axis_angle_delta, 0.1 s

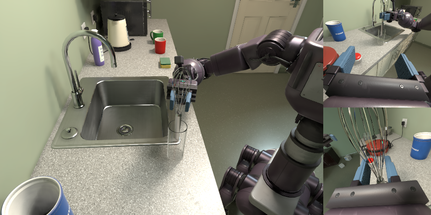R 494 -360 246, 85 52 -2, 52 -85 0, 36. L 565 64 246, -7 -100 -7, -99 8 -13, 94. Camera 921 -72 630, -60 -51 -62, -66 75 2

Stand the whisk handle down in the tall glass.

right position: 0.0 -0.1 -3.7; rotation: 0.22 0.97 0.07 0.1; gripper: 0.0
left position: 0.0 0.0 0.0
